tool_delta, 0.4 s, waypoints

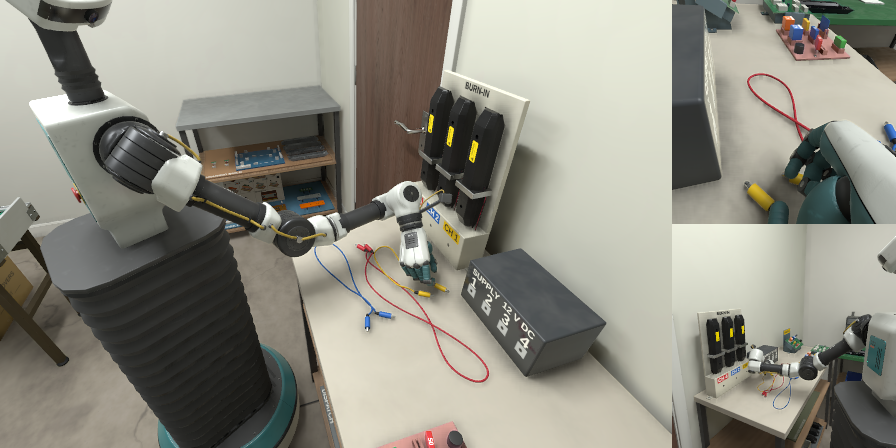R 231 625 603, 46 88 -15, -31 0 -95, 13, tips 18 27 106, 17 66 108, 6 44 74, -10 40 66, -21 40 60. Base. Camera 660, -2 59 81, 100 3 0

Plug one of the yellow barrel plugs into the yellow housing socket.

R500495543498500503499t500500500i500500500m500500500r500500500l499500499 B500500500
